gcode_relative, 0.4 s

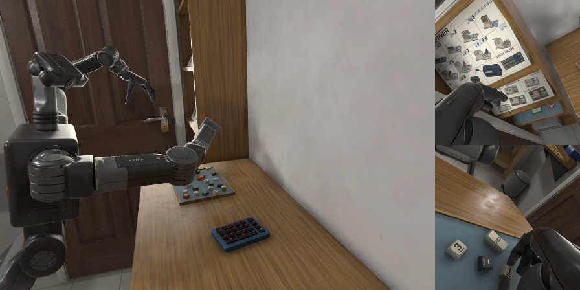R 499 22 9, 0 0 -100, -83 56 0, 8, tips 18 31 106, 18 63 108, 6 44 75, -10 41 66, -21 39 59. L 407 275 310, 0 0 -100, -100 0 0, 96, tips 15 12 123, 21 -106 124, 4 -106 125, -13 -107 122, -28 -104 102. Base. Camera 118 -959 451, 46 84 -29, 87 -49 -5

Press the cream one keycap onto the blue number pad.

T1 G91 G1 X0.4 Y0.2 Z0.0 A0.0 B0.0 C0.0 S0.0
T1 M100 (thumb) 0.0 1.4 0.1
T1 M100 (index) 0.6 -2.5 0.1
T1 M100 (middle) 0.0 -0.1 -1.4
